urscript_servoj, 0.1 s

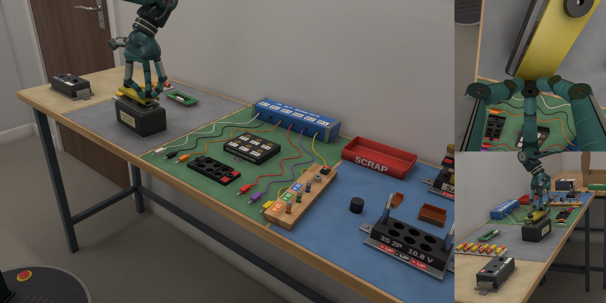R joints -51 49 26 -1 -112 -2, 375 359 925, 3 4 -100, 60 80 5, 19, tips 0 -18 152, 16 9 152, -15 9 151. Torso joints 825. Base. Camera 810 -498 1272, -21 85 -49, 97 25 2
servoj([-0.8865, 0.8500, 0.4579, -0.0206, -1.9547, -0.0383])
rq_move(222)
set_thumb([0.000, -0.018, 0.152])
set_index([0.016, 0.009, 0.152])
set_middle([-0.015, 0.009, 0.151])
set_torso([0.825])
set_base([0.000, 0.000, 0.0000])

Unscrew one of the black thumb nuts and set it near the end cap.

servoj([-0.9412, 0.7692, 0.6288, -0.3093, -1.9632, -0.5240])
rq_move(247)
set_thumb([0.000, -0.009, 0.148])
set_index([0.004, 0.002, 0.145])
set_middle([-0.006, 0.004, 0.147])
set_base([0.000, 0.000, 0.0001])
